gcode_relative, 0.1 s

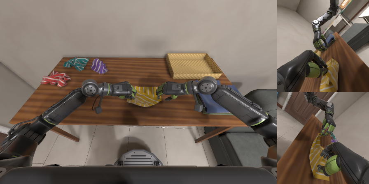R 421 -140 881, 20 21 -96, 22 94 25, 31, tips 15 24 124, 21 69 125, 4 70 125, -12 70 122, -28 72 109. L 420 36 890, 25 -38 -89, -8 91 -41, 0, tips 14 -42 124, 23 -53 126, 4 -52 124, -12 -47 121, -28 -49 109. Base. Head 0 52. Camera 97 -1 1351, 62 0 -79, 0 -100 0

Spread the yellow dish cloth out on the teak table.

T1 G91 G1 X-7.6 Y0.3 Z-1.2 A-0.2 B-1.0 C2.9 S30.7
T2 G91 G1 X-8.7 Y0.7 Z-1.3 A-0.5 B-0.4 C0.0 S0.0
